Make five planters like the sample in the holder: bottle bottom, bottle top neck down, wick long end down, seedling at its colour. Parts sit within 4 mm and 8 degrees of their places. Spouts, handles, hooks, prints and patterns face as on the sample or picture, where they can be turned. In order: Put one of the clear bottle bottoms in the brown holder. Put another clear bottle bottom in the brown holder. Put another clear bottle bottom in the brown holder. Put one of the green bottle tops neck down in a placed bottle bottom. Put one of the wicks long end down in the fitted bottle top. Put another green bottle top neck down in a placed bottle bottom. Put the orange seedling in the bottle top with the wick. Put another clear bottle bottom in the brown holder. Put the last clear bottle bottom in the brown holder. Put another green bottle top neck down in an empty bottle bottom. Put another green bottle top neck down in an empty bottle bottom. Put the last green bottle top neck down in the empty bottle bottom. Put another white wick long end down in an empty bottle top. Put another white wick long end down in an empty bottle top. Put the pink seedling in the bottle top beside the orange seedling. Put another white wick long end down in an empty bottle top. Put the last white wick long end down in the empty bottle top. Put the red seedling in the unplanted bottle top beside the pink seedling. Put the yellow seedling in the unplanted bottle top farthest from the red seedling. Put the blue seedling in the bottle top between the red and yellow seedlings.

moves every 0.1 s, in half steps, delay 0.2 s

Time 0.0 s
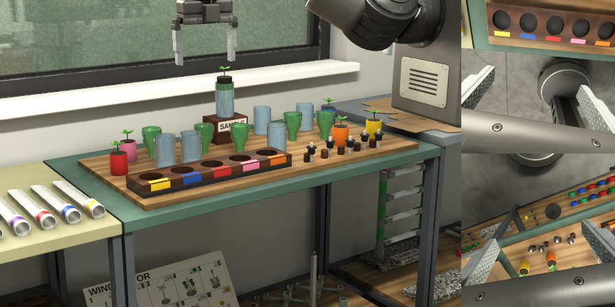C516 R600551630500600500409500458110e654446637 L485552606500600500590500543110e480470546

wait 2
R500502500e493496505 L500502500e496496502
Re487490510 Le493490503
Re482486514 Le492486506
Re482484514 Le492484506
Re480484515 Le492482506
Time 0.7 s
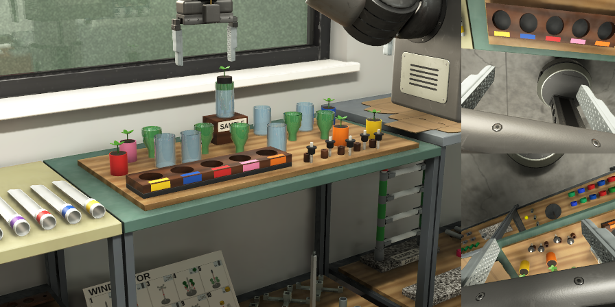C516 R600551630500600500409500458110e653445638 L485552606500600500591500543110e479469546

Re480484515 Le492482506
R502500499e484486513 L502498499e492486506
R502498499e489490509 Le494490502
Re493494505
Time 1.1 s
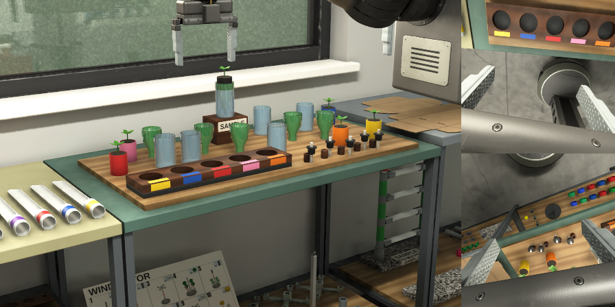C516 R600551630500600500409500458110e649442641 L485552606500600500590500543110e477466547

hold
hold
hold
B500500504
B500500514
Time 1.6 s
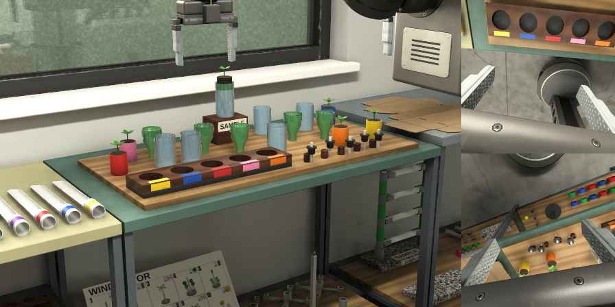C516 R600551630500600500409500458110e647440642 L485552606500600500590500543110e476464548

B500500530
R497500499 L497500497 B500500545
L495500493 B500500558
B500500567
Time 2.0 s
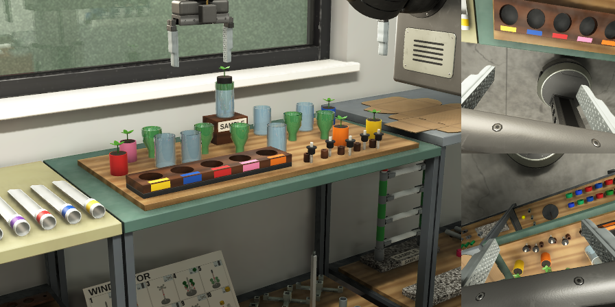C516 R595551629500600500412500453110e643440643 L482552599500600500588500547110e476464542

R498498496 B500500574
R499498498 B500500576
B500500574
B500500570
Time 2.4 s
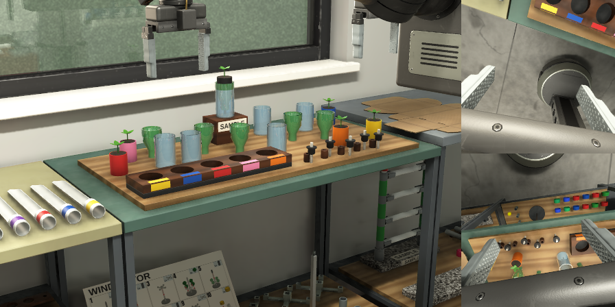C516 R577551621500600500423500437110e623440644 L472552569500600500577500564110e478464514

B500500560
R503500501 B500500549
B500500533
B500500518
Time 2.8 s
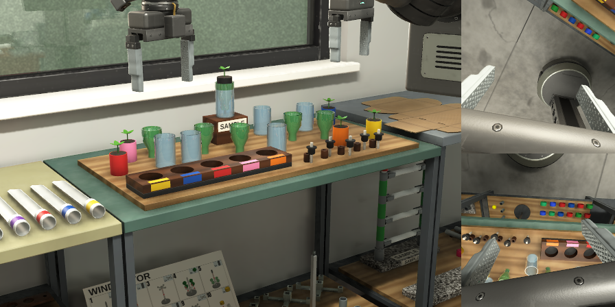C516 R562551610500600500436500423110e602440642 L469552539500600500564500577110e485464485

R502500506 L502498506 B504500505
L500500506 B515500499
B531500499
R493504505 B545500500
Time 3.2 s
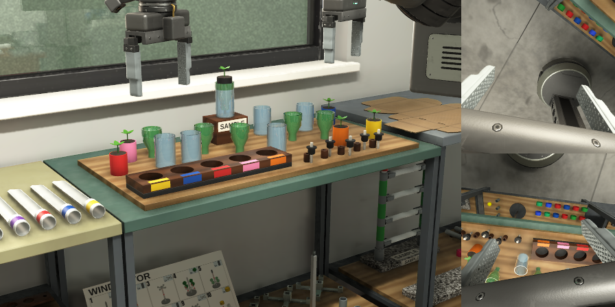C516 R558551607500600500440500420110e595440640 L469551532500600500560500580110e488464476

B555500500
B561500500
B561500501
B558500501
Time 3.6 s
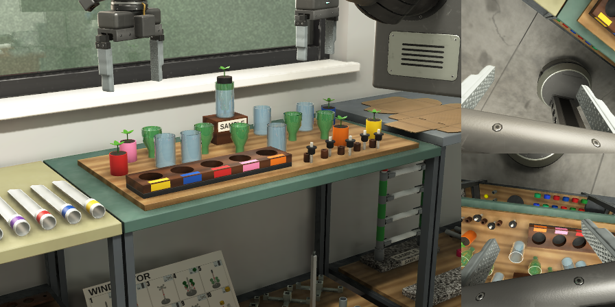C516 R543551619500600500440500420110e582440650 L453552545500600500560500580110e475464487

B550500501
B538500500
B524500500
R507496495 B510500498
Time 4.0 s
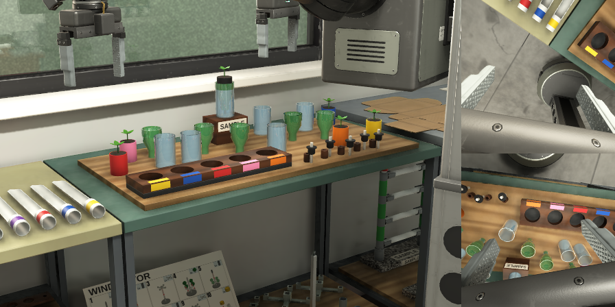C516 R524551633500600500440500420110e562440665 L434552558500600500560500580110e456464501

B501500488
B499500471
R507498501 L505496502 B499500453
B500500440
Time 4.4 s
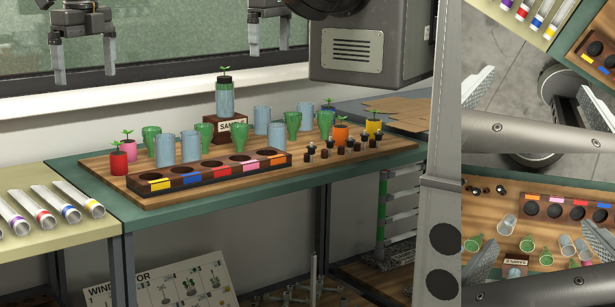C516 R522551636500600500438500421110e558440669 L431552563500600500561500579110e450464506

L498502512 B500500431
B500500430
B500500435
B500500446
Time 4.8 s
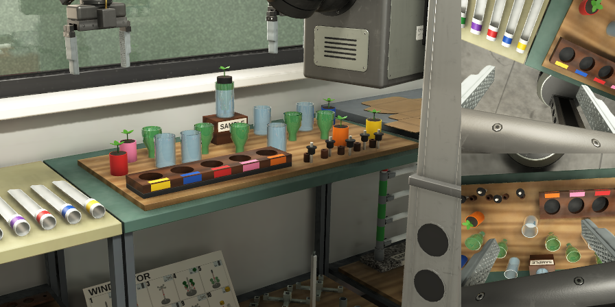C516 R536551648500600500426500433110e576440672 L433552592500600500574500567110e443464529

B500500459
B500500477
R496500500 L497502497
L496500495
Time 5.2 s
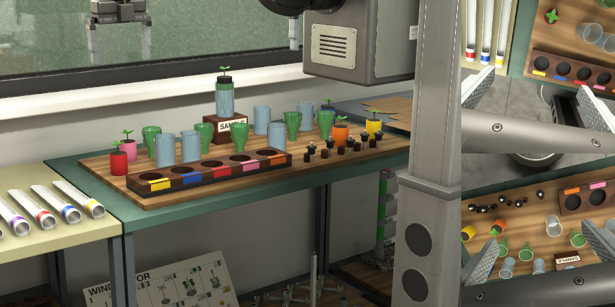C516 R549551654500600500417500445110e593440673 L440551613500600500583500555110e439464553

hold
hold
hold
R501500502
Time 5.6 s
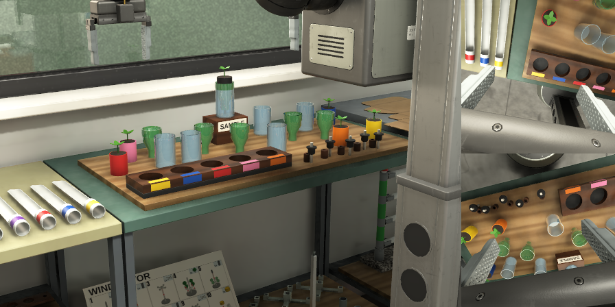C516 R549551653500600500416500445110e595440672 L439552613500600500583500555110e439464555

hold
R499500498
hold
hold
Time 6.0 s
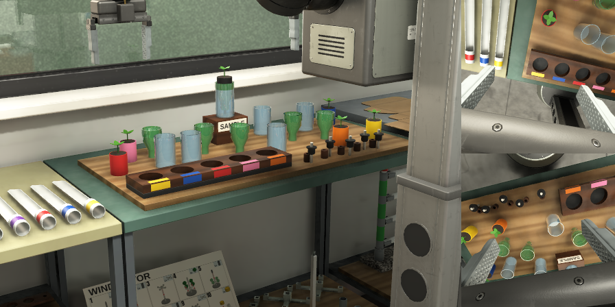C516 R549551654500600500416500445110e594440672 L439552614500600500583500555110e439464554

R502506510500510500460 L506512508500506500460
R501514523500524500460 L510526519500516500460
R502526545500546500460 L519552535500530500460e492532543
R502536560500562500461 L528572551500542500465e491546560
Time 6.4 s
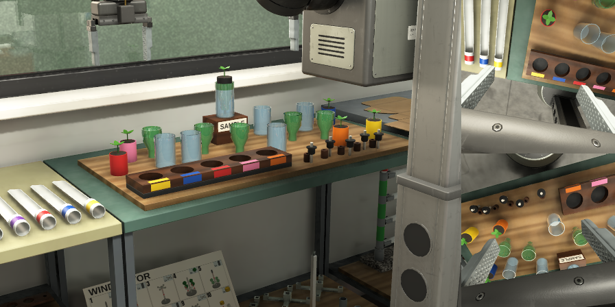C516 R549552655500600500414500449110e594441673 L440553614500600500585500553109e439465555

R503544573500574500500e513554557 L534586560500548500500e492560573
R504548576500580500500e518564564 L535590563500552500500e498566577
R504548576500582500500e521570565 L537594562500554500500e505564578
R504546576501582502500e522570558 L537592562502554499500e513554581
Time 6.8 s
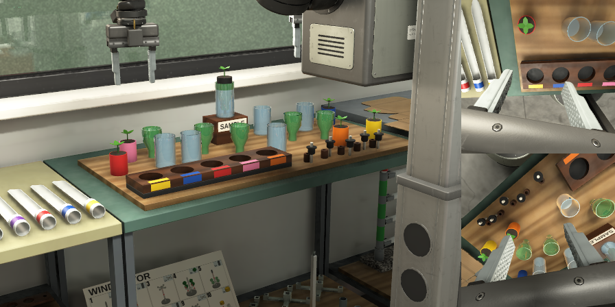C516 R549559667500600500400500492067e595448681 L445568624500600500597500526067e437473567

R504546576501582502500e521564550 L536590561502552499500
R504548576502582499500e522568547 L534588560503552501500
R504548576502582499500e521572543 L529578553501546502500e520562563
R504548576500582500500 L524564542500536500500e515560546
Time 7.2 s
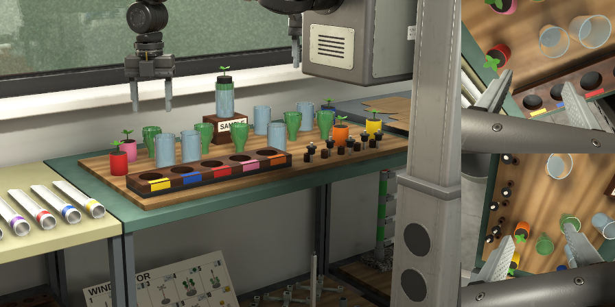C516 R550569683500600500412500548067e600462693 L453587637500600499599499488067e440485583

R504546576500582500500 L517544530502524499500
R503546575502582499500 L510524518503516501500
R503546573502580499500 L504510505
R503546575503580501500 L503502501500502500500
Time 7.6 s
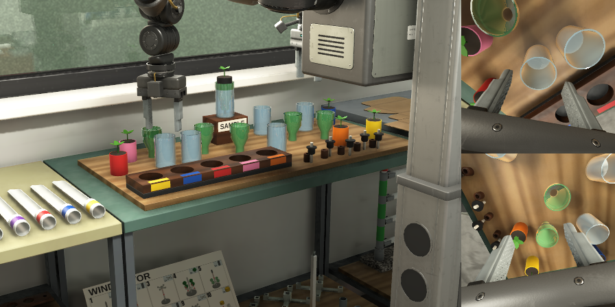C516 R551579699500600499453501589067e604475700 L457599645500600500594500465067e444496594

R504546576501580502500
R504546576500582500500
R503546575500580500500 L500500500
R502544571502576499500
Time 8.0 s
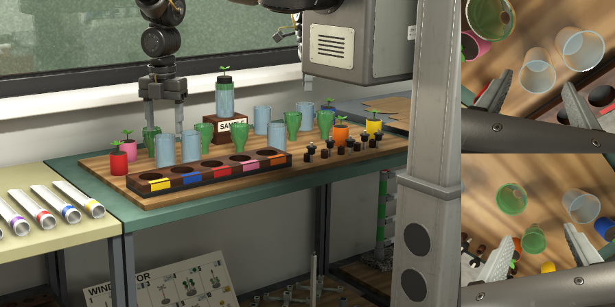C516 R552589714500600499510501600067e605487704 L458600646500600500593500463067e444497596

R502538562503568501500
R500530550503556501500
R500520537502538499500
R500512522500522500500
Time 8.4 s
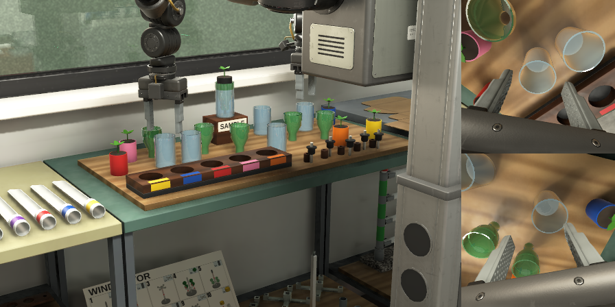C516 R553597728500600500558500581067e603498705 L458600646500600500593500463067e444497595

R500506511500510500500
hold
hold
hold
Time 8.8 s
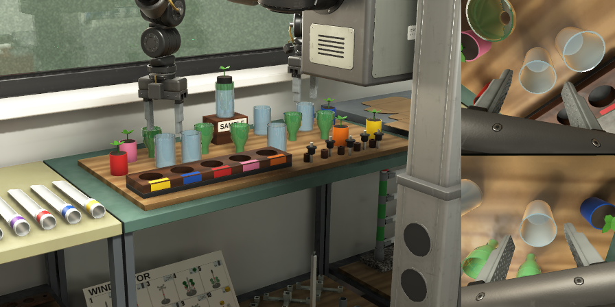C516 R553600732500600499569500572067e601502705 L458600645500600500593500463067e444497595

R500508500 L500510500
R500520500503500501500 L500520500
R500534500 L499534498
R498542501 L498542501
R500540500 L499540498
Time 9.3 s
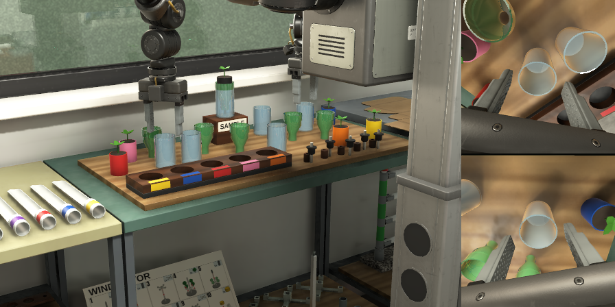C516 R553601732500600500569500572067e601504705 L458602645500600500593500463067e444498596

R500530500 L500530500
R500518500 L500516500
R500508500 L500508500
R502502499
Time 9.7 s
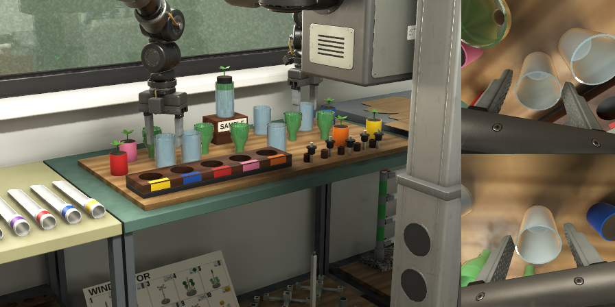C516 R553609732500600500569500572067e599509704 L457609645500600500593500463067e445504597

hold
hold
R500500500500500500480 L500500500500500500481
hold
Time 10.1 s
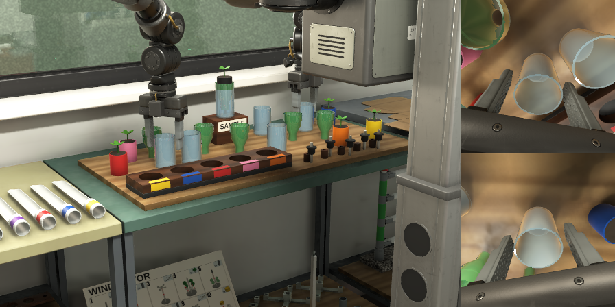C516 R553610732500600501569500572067e599510704 L457610646500600500593500463067e445505597

hold
hold
hold
hold
hold
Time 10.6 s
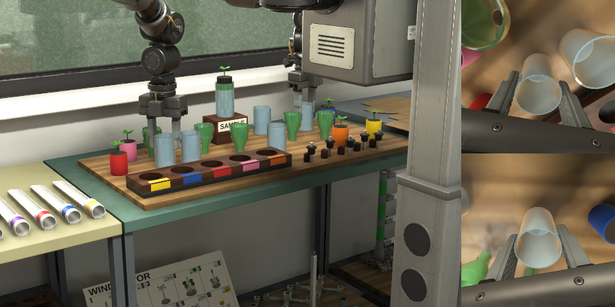C516 R553610732500600501569500572050e599510704 L457610646500600500593500463050e445505597

hold
R500486500 L502486499
R500466500 L502468499
R499436498498502501500 L501446497e496460491
R498412490 L499434487e492448482
R489404468500508500500 L495446458
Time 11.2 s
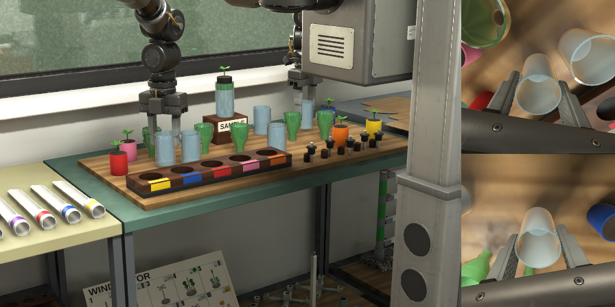C516 R553608732500600501569500572049e600508704 L457608646500600500593500463049e445503597

R480410443500516500500e507434497 L493464427
R469438417499524498500 L491488402
R462460399499528498500 L489500387
R458482390499532498500 L490510385e456522395
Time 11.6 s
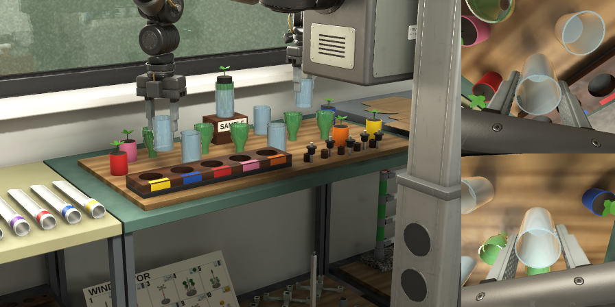C516 R551590727499600500573500568049e603495705 L457597638500600500593500463049e441494589

R458490392500532500500 L489512392e463522398
R460496391498532501500e460494482 L493512405e473522411
R460496389498532501500e451488477 L495510422e482526423
R460494389498532501500e445492473 L497506447e488524442
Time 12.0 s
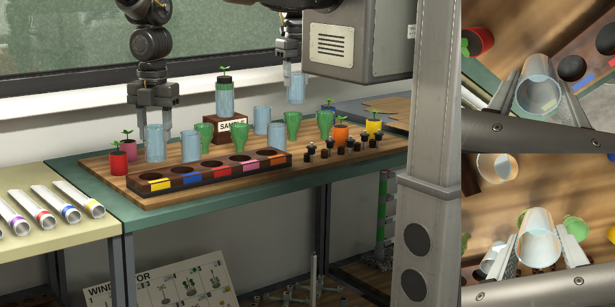C516 R543584705500600501586499551049e599492703 L455598615500600500593500463049e432497569

R460494389500532500500e439498469 L495504467
R460498389499534498500e434490463 L498504486
R458498392498534501500e432490457
R460504389498532501500e430500453
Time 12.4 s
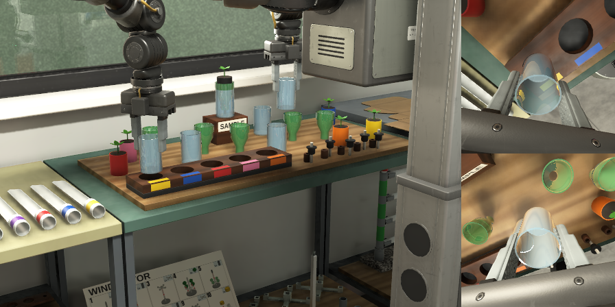C516 R534583683500600501595500530049e588490698 L453600603500600500593500463049e429501556

R461512393500530500500
R464530400500530500500
R467548412498526501500
R476562438498518501500
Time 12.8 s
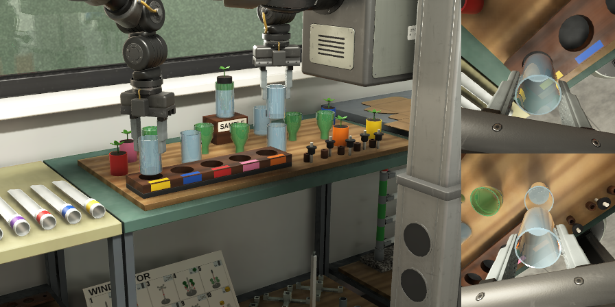C516 R526584660500600500600500508049e574490689 L454600603500600500593500463049e429501556

R487564464500512500500
R496552484500506500500
R500532494
R500514500
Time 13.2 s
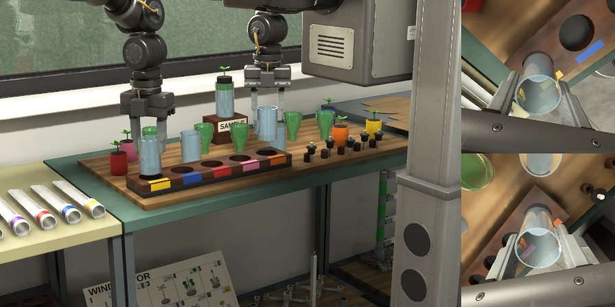C516 R520595647500600500600500494049e564501681 L453600603500600500593500463049e429501556

hold
hold
hold
R501506502 L499506498
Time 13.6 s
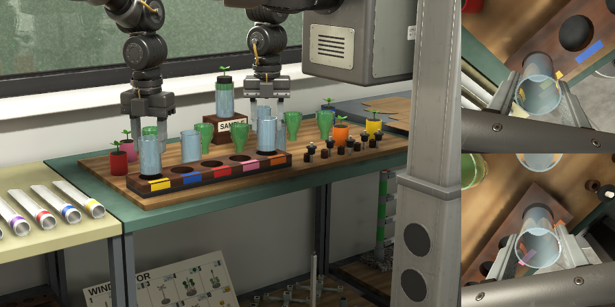C516 R520600646500600500600500493049e563505680 L454600603500600500593500463049e429501556

R502516504 L499514498
R502526504 L497524499
R501530502 L498530501
R501528502 L500530500
R503522501 L502522499
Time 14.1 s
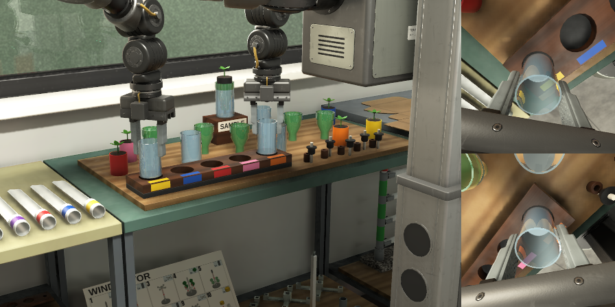C516 R520603646500600500600500493049e563507680 L453602603500600500593500463049e429502556

R502514499 L502514499
R500506500500500500514 L501506502500500500513
hold
hold
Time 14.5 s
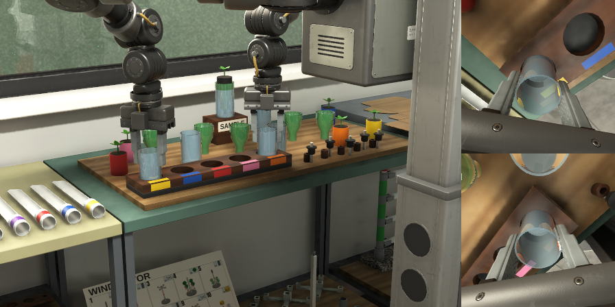C516 R520607647500600500600500493049e563510680 L453607603500600500593500463049e429505557

R500502500
hold
hold
hold
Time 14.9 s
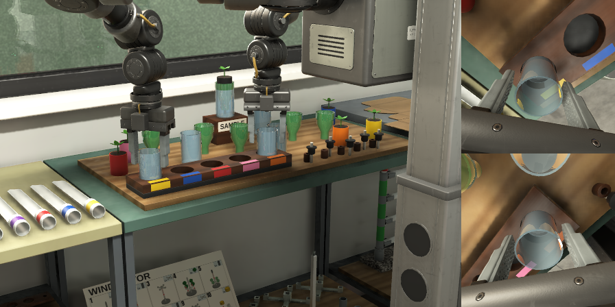C516 R520608647500600500600500493063e563511680 L453608603500600500593500463062e429506557

hold
hold
R500486500 L500486500
R500470500 L500470500
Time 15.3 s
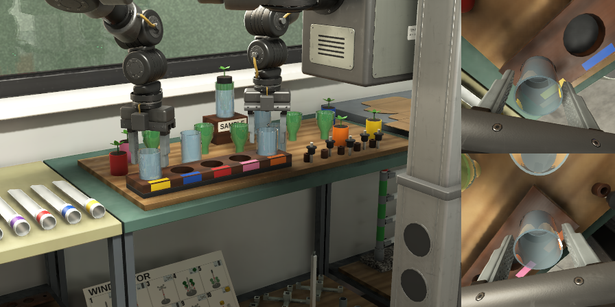C516 R520608647500600500600500493063e563511680 L453608603500600500593500463062e429506557

R500450500e502456504 L501448502
R504442505 L506438508
R512448528500502500500 L515446535
R522464556500504500500 L525466563e512470564
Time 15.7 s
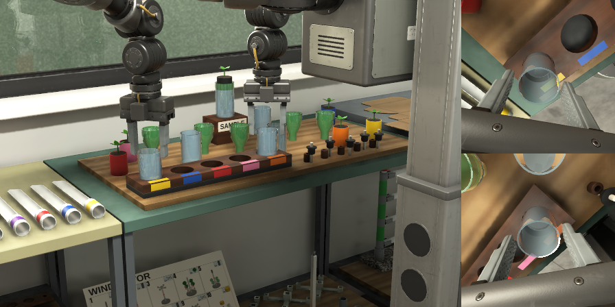C516 R520601647500600500600500493063e563506680 L453600603500600500593500463062e429502556

R530484585500506500500 L536488591
R536498600500506500504 L541502607500500500504
R538508605500506500500 L544512609
R537510604500506500500 L543514606
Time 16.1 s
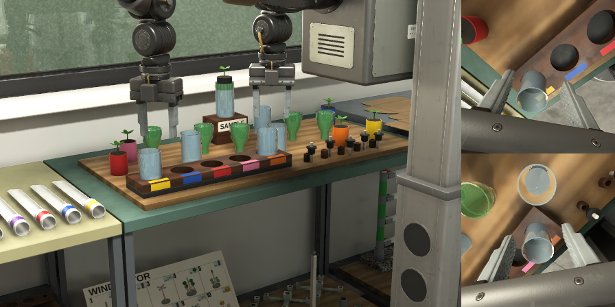C516 R525594659500600500599500490063e570499687 L459595617500600500593500463062e432497567

R538512601500508500500 L541514602
R538514601500508500500 L539514598e550508592
R538514599500506500500 L535512587
R535514594500506500500 L528510571
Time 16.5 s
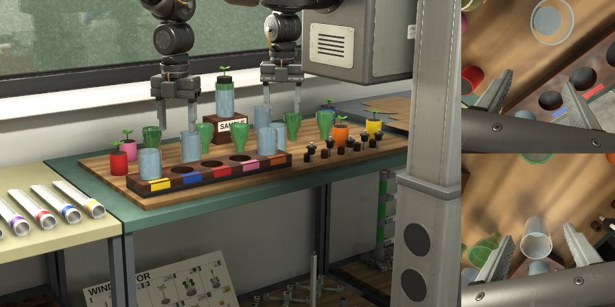C516 R533597680500600500599500485067e583500696 L467597638501600500593499463066e440500589

R529510579500506500500 L519508546
R523508564 L512504528
R514506544502502499500e514494507 L505502511
R509504527e505494502
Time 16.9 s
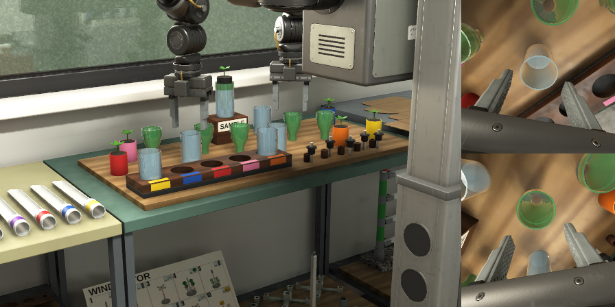C516 R540599698500600499598500481067e593501702 L473600651500600500593500463066e449502602

R505500511
R502500504
hold
hold
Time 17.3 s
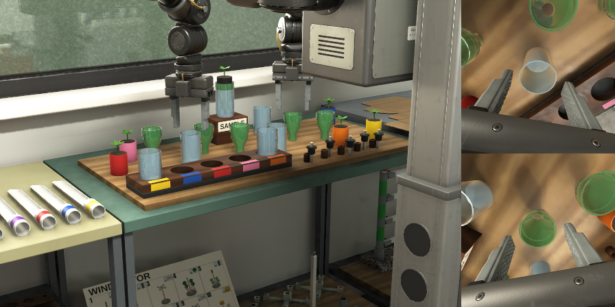C516 R541600703500600500598500480067e595501702 L473600652500600500593500463066e450502603

hold
R499510498 L500510500
R499520498 L498520501
R499526498 L500534500
R500524500501502502500 L500542500
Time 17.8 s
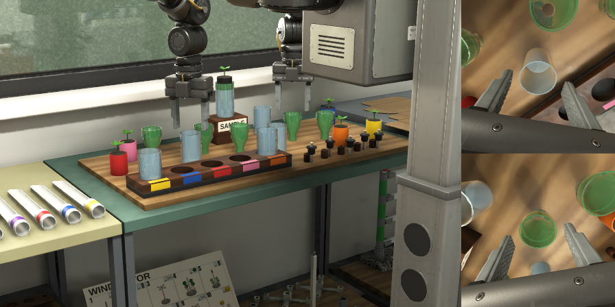C516 R541601703500600500598500480067e595501702 L473601652500600500593500463066e450502603

R502518499 L500540500
R502510499 L500530500501500502500
L500518500
hold
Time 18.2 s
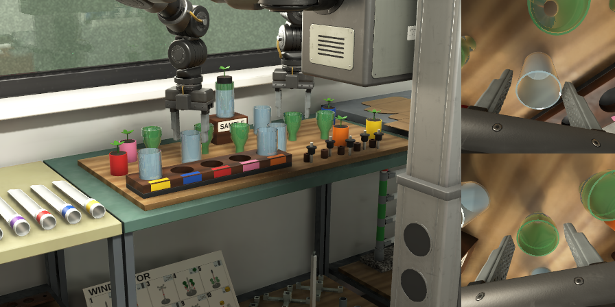C516 R541606703500600500598500480067e595505702 L473608652500600500593500463066e450508604

L500502500
R500500500500500500481 L500500500500500500481
hold
hold
hold
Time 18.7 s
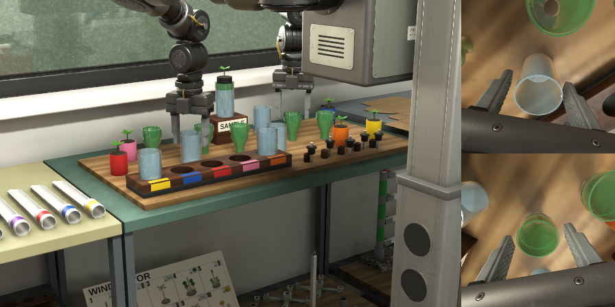C516 R541606703500600500598500480067e594505702 L473610652500600500593500463066e451510605

hold
hold
hold
hold
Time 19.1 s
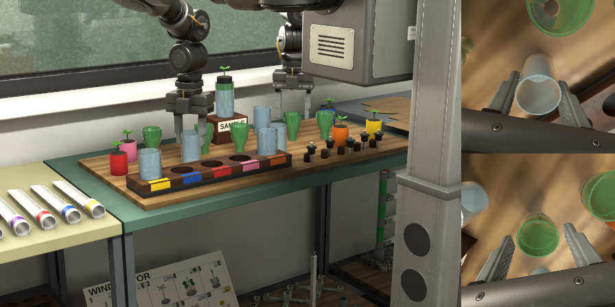C516 R541606703500600500598500480065e594505702 L473610652500600500593500463049e451510605

hold
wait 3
R500486500 L500486500
R500468500 L502468499
R499442498 L503446497500502500500e493456494
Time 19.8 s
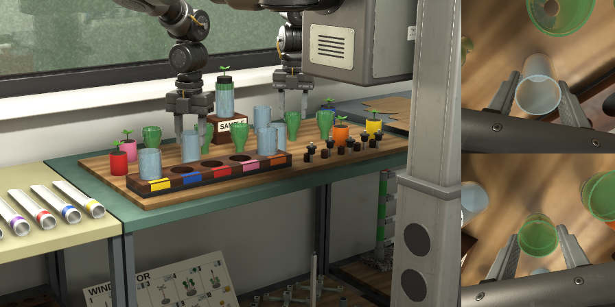C516 R541606703500600500598500480049e594505702 L473610652500600500593500463049e451510605

R498426490499502498500 L506434489500504500500
R487420464500508500500 L517444464500512500500
R480430437500514500500 L532468437499522498500
R469440416500520500500 L541492413499532498500
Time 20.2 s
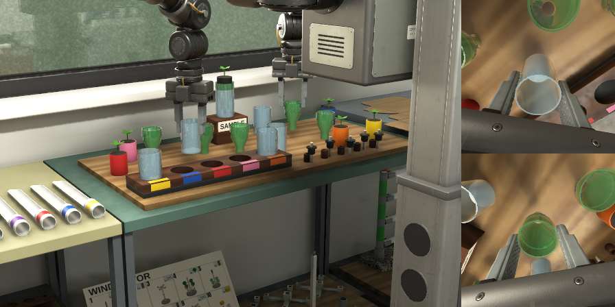C516 R541596703500600500598500479049e596498703 L473601652500600500593501462049e450502603

R464452405499524498500e456468473 L546506404500534500500e476498469
R462464399499524498500e446462464 L543514412500530500500e484504478
R462470395500524500500e442464460 L538512430500526500500e489506485
R465476396500524500500e442478460 L525510452497518499500e494508492
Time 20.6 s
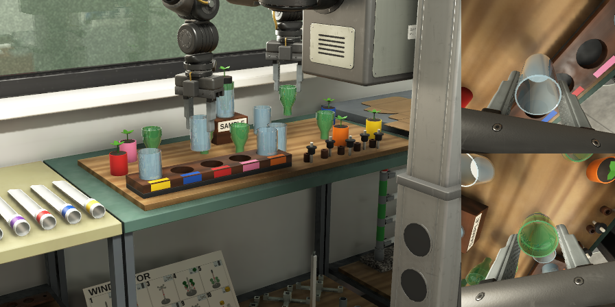C516 R536583687500600500594500467049e591491699 L481597636500600501584500445049e445500597

R463480396498526501500e439478454 L515506470497510499500e497504497
R462484399497526499500e436476447
R463492403499524498500e438486446 L502500495500502500500
R470504413500520500500e446506454
